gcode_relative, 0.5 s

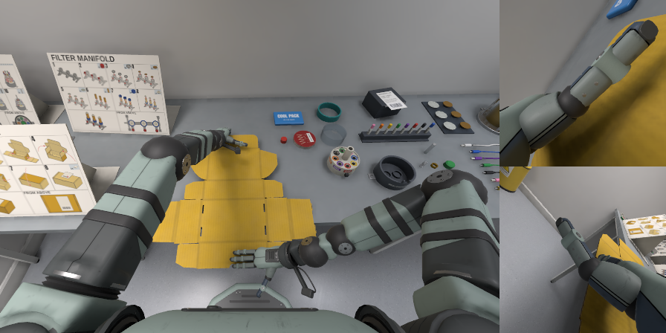R 245 -34 769, 1 14 -99, 6 99 14, 61, tips 90 52 51, 22 121 81, 4 129 86, -15 122 82. L 706 97 795, 15 -1 -99, -98 12 -15, 53, tips 103 -4 28, 19 -68 88, 4 -70 93, -11 -66 89. Base. Head 0 55. Camera 127 -1 1467, 57 0 -82, 0 -100 0

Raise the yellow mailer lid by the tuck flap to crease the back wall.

T1 G91 G1 X-0.1 Y0.6 Z2.0 A0.0 B0.0 C0.0 S62.9
T1 M100 (middle) 0.0 6.1 -8.1
T2 G91 G1 X-23.0 Y0.2 Z0.0 A0.0 B0.0 C0.0 S52.3
